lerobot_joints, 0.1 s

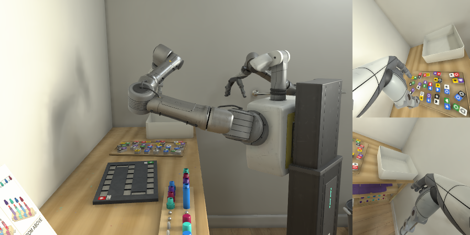R joints 42 82 -2 123 81 -98 44, 548 -424 1060, 0 0 -100, 100 0 0, 104, tips 9 -10 133, 25 112 135, 7 113 135, -11 113 131. L joints 93 53 -51 105 77 -92 56, 665 109 1114, 0 0 -100, -97 25 0, 37, tips 13 -14 134, 17 -88 135, 7 -47 80, -11 -44 71. Torso joints 552. Base. Camera -594 1269 1349, 68 -70 -20, -72 -69 -2
{"right_j1.pos": 42.1, "right_j2.pos": 82.1, "right_j3.pos": -1.7, "right_j4.pos": 122.6, "right_j5.pos": 81.5, "right_j6.pos": -97.7, "right_j7.pos": 44.1, "right_grip.pos": 100, "right_thumb_x.pos": 8.8, "right_thumb_y.pos": -10.0, "right_thumb_z.pos": 133.1, "right_index_x.pos": 24.9, "right_index_y.pos": 112.2, "right_index_z.pos": 134.9, "right_middle_x.pos": 6.5, "right_middle_y.pos": 112.7, "right_middle_z.pos": 135.3, "right_ring_x.pos": -11.4, "right_ring_y.pos": 113.1, "right_ring_z.pos": 131.3, "left_j1.pos": 92.8, "left_j2.pos": 53.3, "left_j3.pos": -51.0, "left_j4.pos": 105.2, "left_j5.pos": 77.5, "left_j6.pos": -92.1, "left_j7.pos": 55.9, "left_grip.pos": 36, "left_thumb_x.pos": 12.6, "left_thumb_y.pos": -14.1, "left_thumb_z.pos": 133.7, "left_index_x.pos": 16.7, "left_index_y.pos": -87.5, "left_index_z.pos": 135.1, "left_middle_x.pos": 6.8, "left_middle_y.pos": -47.0, "left_middle_z.pos": 80.2, "left_ring_x.pos": -11.1, "left_ring_y.pos": -43.8, "left_ring_z.pos": 71.4, "t1.pos": 552.2, "forward.pos": 0.0, "left.pos": 0.0, "turn_left.pos": 0.0}

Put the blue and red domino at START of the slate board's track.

{"right_j1.pos": 42.2, "right_j2.pos": 82.1, "right_j3.pos": -1.7, "right_j4.pos": 122.6, "right_j5.pos": 81.5, "right_j6.pos": -97.8, "right_j7.pos": 44.0, "right_grip.pos": 100, "right_thumb_x.pos": 8.8, "right_thumb_y.pos": -9.9, "right_thumb_z.pos": 133.1, "right_index_x.pos": 24.9, "right_index_y.pos": 112.2, "right_index_z.pos": 134.9, "right_middle_x.pos": 6.5, "right_middle_y.pos": 112.7, "right_middle_z.pos": 135.4, "right_ring_x.pos": -11.4, "right_ring_y.pos": 113.0, "right_ring_z.pos": 131.4, "left_j1.pos": 92.4, "left_j2.pos": 53.2, "left_j3.pos": -51.0, "left_j4.pos": 105.0, "left_j5.pos": 77.4, "left_j6.pos": -91.5, "left_j7.pos": 55.1, "left_grip.pos": 36, "left_thumb_x.pos": 12.4, "left_thumb_y.pos": -13.6, "left_thumb_z.pos": 133.7, "left_index_x.pos": 16.1, "left_index_y.pos": -87.4, "left_index_z.pos": 135.2, "left_middle_x.pos": 6.3, "left_middle_y.pos": -47.0, "left_middle_z.pos": 80.3, "left_ring_x.pos": -10.6, "left_ring_y.pos": -43.8, "left_ring_z.pos": 71.3, "t1.pos": 552.1, "forward.pos": 0.0, "left.pos": 0.0, "turn_left.pos": 0.0}
